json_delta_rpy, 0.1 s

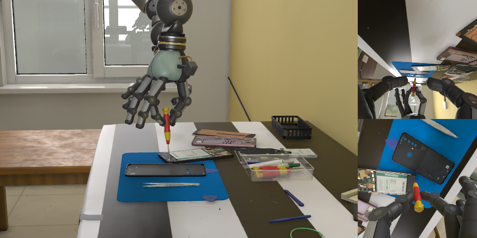R 346 45 801, -7 -6 -100, -85 -52 9, 5, tips 0 -13 144, 23 78 145, 0 10 146, -23 78 145. L 348 270 788, 0 -71 -71, 100 0 0, 29, tips 0 24 129, 23 -102 129, 0 -23 131, -23 -103 129. Base. Camera 321 -1054 1051, 4 97 -22, 100 -4 0

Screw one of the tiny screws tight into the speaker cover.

{"right": {"position": {"x": 0.9, "y": -0.3, "z": 0.1}, "rotation": {"roll": 0.0, "pitch": 0.3, "yaw": -12.4}, "grip": 0.00}}
